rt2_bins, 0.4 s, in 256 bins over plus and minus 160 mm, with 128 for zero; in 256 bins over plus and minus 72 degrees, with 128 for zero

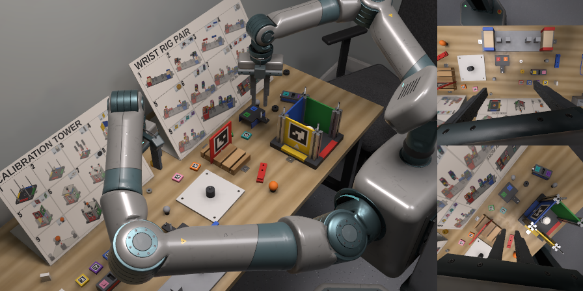R 593 -67 205, -1 -1 -100, -76 -66 1, 24. L 541 420 258, 0 0 -100, -29 96 0, 128. Base. Camera -248 848 1275, 53 -46 -71, -68 -73 -3

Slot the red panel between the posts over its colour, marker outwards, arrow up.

0 158 192 115 128 128 88 207 128 128 128 128 128 128 0 128 128 128
